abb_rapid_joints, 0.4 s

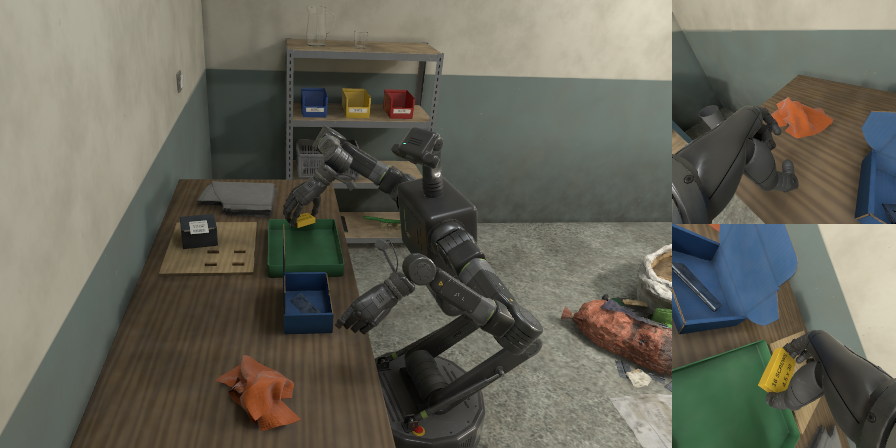R joints 129 28 -86 111 -99 88 -127, 478 -51 185, 12 -23 -97, 90 43 1, 68, tips 16 8 125, 21 95 127, 4 88 126, -13 88 122, -28 90 109. L joints -19 79 60 119 71 -72 70, 469 458 154, 44 -36 -82, -75 -66 -11, 27, tips 16 -18 107, 16 -76 107, 6 -44 74, -10 -40 66, -21 -39 60. Torso joints 168. Base. Camera 781 1482 967, -23 -86 -46, -97 24 4
T_ROB_R: MoveAbsJ [129.4,28.4,-85.8,110.9,-99.0,88.3,-126.8], vmax, fine, tool0;
T_ROB_R: g_MoveTo 68.5;
T_ROB_R: Set_thumb [15.7,7.9,125.0];
T_ROB_R: Set_index [21.1,94.6,127.4];
T_ROB_R: Set_middle [3.9,88.1,126.0];
T_ROB_R: Set_ring [-12.6,88.4,121.5];
T_ROB_R: Set_little [-27.9,89.7,108.7];
T_ROB_L: MoveAbsJ [-19.1,78.8,59.7,118.9,70.6,-72.1,70.5], vmax, fine, tool0;
T_ROB_L: g_MoveTo 26.8;
T_ROB_L: Set_thumb [15.7,-18.1,106.8];
T_ROB_L: Set_index [16.2,-76.1,107.4];
T_ROB_L: Set_middle [6.1,-43.7,74.1];
T_ROB_L: Set_ring [-10.2,-40.3,65.9];
T_ROB_L: Set_little [-21.4,-39.0,59.5];
Set_torso [167.6];
Set_base [0.0,0.0,0.0];

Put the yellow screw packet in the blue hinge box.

T_ROB_R: MoveAbsJ [130.0,18.0,-81.2,110.5,-96.1,85.6,-128.5], vmax, fine, tool0;
T_ROB_R: g_MoveTo 52.9;
T_ROB_R: Set_thumb [15.6,15.9,124.7];
T_ROB_R: Set_index [21.2,93.9,127.3];
T_ROB_R: Set_middle [4.0,81.9,124.9];
T_ROB_R: Set_ring [-12.7,88.2,121.5];
T_ROB_L: g_MoveTo 26.9;
T_ROB_L: Set_thumb [16.5,-18.0,106.0];
T_ROB_L: Set_middle [6.2,-43.7,73.8];
T_ROB_L: Set_little [-20.9,-39.1,59.4];
Set_base [0.0,-0.2,0.0];
